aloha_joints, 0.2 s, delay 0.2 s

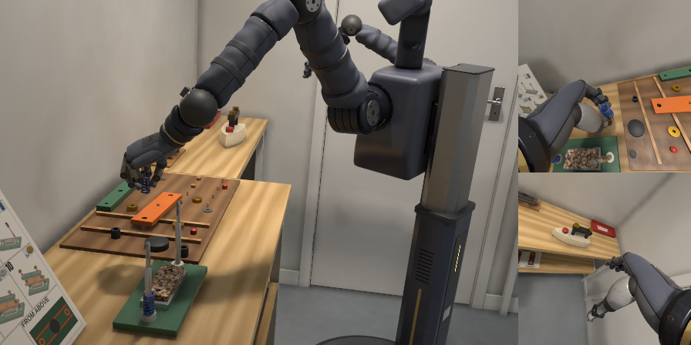R joints 90 65 -61 107 -105 89 -142, 538 -324 280, 0 0 -100, 100 1 0, 96, tips 15 -12 123, 21 106 124, 4 106 125, -13 107 122, -28 104 102. L joints -8 145 -75 99 63 35 105, 288 687 194, 23 -20 -95, -67 -74 -1, 14, tips 16 -33 124, 23 -62 125, 6 -61 125, -10 -42 56, -22 -41 51. Torso joints 672. Base. Camera -587 1397 621, 59 -74 -33, -77 -64 6
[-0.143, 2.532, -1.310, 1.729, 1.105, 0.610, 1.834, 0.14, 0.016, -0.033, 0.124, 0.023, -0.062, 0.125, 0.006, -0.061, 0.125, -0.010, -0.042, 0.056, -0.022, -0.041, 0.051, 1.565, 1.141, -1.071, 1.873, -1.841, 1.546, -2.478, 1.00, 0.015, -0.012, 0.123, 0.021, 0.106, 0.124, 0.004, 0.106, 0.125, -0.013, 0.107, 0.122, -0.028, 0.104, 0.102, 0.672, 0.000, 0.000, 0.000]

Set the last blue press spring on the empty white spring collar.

[-0.005, 2.535, -1.544, 1.682, 0.937, 0.881, 1.713, 0.01, 0.017, -0.042, 0.121, 0.023, -0.058, 0.124, 0.007, -0.057, 0.124, -0.011, -0.043, 0.056, -0.021, -0.041, 0.052, 1.563, 1.139, -1.072, 1.873, -1.843, 1.545, -2.477, 1.00, 0.015, -0.012, 0.123, 0.021, 0.106, 0.124, 0.004, 0.106, 0.125, -0.013, 0.107, 0.122, -0.028, 0.104, 0.102, 0.673, 0.000, 0.000, 0.000]
